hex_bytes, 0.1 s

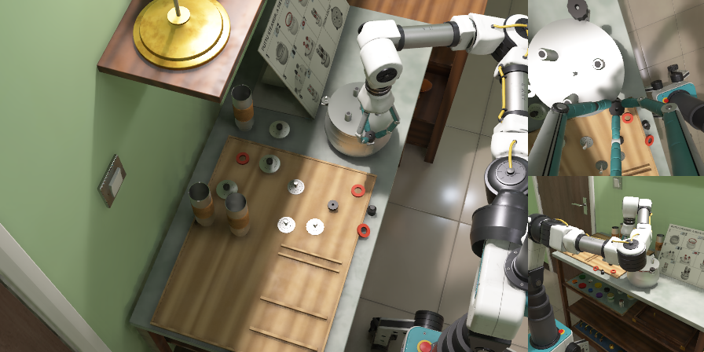R 199 1608 973, 0 100 -2, 36 -2 -93, 21, tips 0 -15 199, 15 9 199, -16 9 199. Base. Camera 1747, -4 88 47, 100 4 0

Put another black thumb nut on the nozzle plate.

8067FD8008047F4A9FF76800800800800800800800800800800800800
